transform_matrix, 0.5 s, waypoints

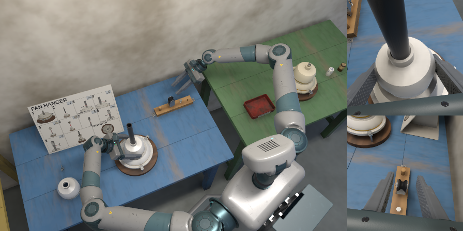R 707 -232 189, 24 67 -71, 94 -35 0, 45. L 628 136 114, -25 -66 -71, -94 35 0, 102. Base. Camera 31 469 1655, 34 -34 -88, -69 -72 2
right matrix: 0.246 0.938 0.243 0.707 0.661 -0.346 0.666 -0.232 0.709 -0.003 -0.705 0.189; gripper: 0.045
left matrix: -0.244 -0.938 -0.248 0.628 -0.662 0.348 -0.664 0.136 0.708 0.002 -0.706 0.114; gripper: 0.102
base: 0.000 0.000 0.000

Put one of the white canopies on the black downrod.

left matrix: -0.246 -0.938 -0.245 0.628 -0.661 0.348 -0.664 0.137 0.708 -0.001 -0.706 0.113; gripper: 0.128
